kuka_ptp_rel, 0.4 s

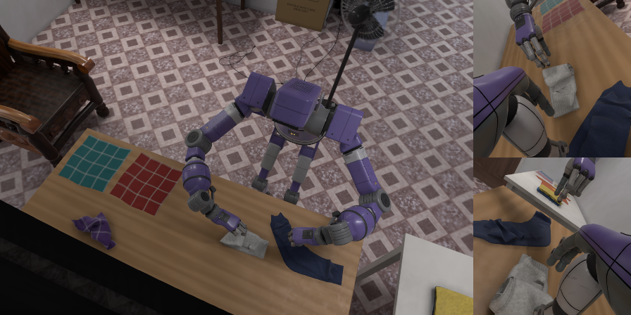R joints 91 35 -59 79 108 -67 -60, 558 -54 900, 1 28 -96, 3 96 28, 57, tips 15 11 124, 24 83 126, 7 83 125, -10 41 66. L joints 81 48 -32 98 90 -89 -37, 512 194 962, 1 0 -100, -26 97 0, 24, tips 15 -19 124, 15 -74 125, 7 -43 74, -10 -40 66. Torso joints 387. Base. Camera 948 116 2184, -47 -21 -86, -43 90 1

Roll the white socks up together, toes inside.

R: PTP_REL {A1 -7.51, A2 3.06, A3 5.65, A4 -1.69, A5 9.86, A6 3.00, A7 -10.52}
R: GRIP(57.2)
L: GRIP(23.9)
